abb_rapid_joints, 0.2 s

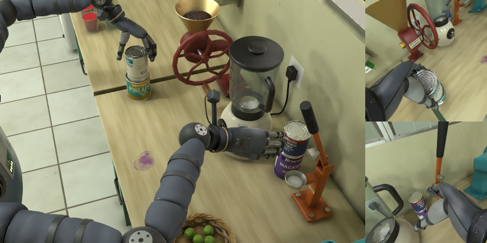R joints 89 33 -92 89 -155 58 -41, 748 -105 243, 63 53 -57, 70 -70 13, 96, tips 15 -9 124, 21 102 125, 4 102 125, -13 102 122, -28 100 104. L joints 82 79 -79 90 109 -58 -10, 538 408 166, -9 -24 -97, -94 34 0, 96, tips 15 9 124, 21 -102 125, 4 -102 126, -13 -103 122, -27 -100 105. Torso joints 644. Camera 302 -777 1076, 23 66 -71, 95 -32 0
T_ROB_R: MoveAbsJ [89.5,33.0,-91.9,89.1,-155.3,57.8,-40.8], vmax, fine, tool0;
T_ROB_R: g_MoveTo 96.0;
T_ROB_R: Set_thumb [15.0,-9.1,124.0];
T_ROB_R: Set_index [20.7,102.0,125.2];
T_ROB_R: Set_middle [3.6,102.4,125.3];
T_ROB_R: Set_ring [-13.1,102.3,121.9];
T_ROB_R: Set_little [-27.8,100.4,104.5];
T_ROB_L: MoveAbsJ [81.5,78.6,-79.0,89.8,109.0,-58.3,-9.6], vmax, fine, tool0;
T_ROB_L: g_MoveTo 96.0;
T_ROB_L: Set_thumb [14.6,9.3,123.9];
T_ROB_L: Set_index [20.7,-102.2,125.4];
T_ROB_L: Set_middle [4.0,-102.5,125.6];
T_ROB_L: Set_ring [-13.0,-102.6,122.0];
T_ROB_L: Set_little [-27.4,-100.0,104.6];
Set_torso [644.1];

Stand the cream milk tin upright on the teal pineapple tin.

T_ROB_R: MoveAbsJ [89.5,33.1,-91.9,89.1,-155.3,57.8,-40.8], vmax, fine, tool0;
T_ROB_R: Set_thumb [15.3,-9.0,123.6];
T_ROB_R: Set_middle [3.6,102.2,125.3];
T_ROB_R: Set_ring [-13.0,102.5,121.8];
T_ROB_R: Set_little [-27.8,101.2,103.8];
T_ROB_L: MoveAbsJ [82.4,78.5,-78.3,89.7,108.8,-59.7,-9.0], vmax, fine, tool0;
T_ROB_L: Set_thumb [14.7,8.8,123.9];
T_ROB_L: Set_index [20.8,-102.3,125.7];
T_ROB_L: Set_middle [4.0,-102.3,125.7];
T_ROB_L: Set_ring [-12.9,-102.5,122.1];
T_ROB_L: Set_little [-27.8,-101.9,104.2];
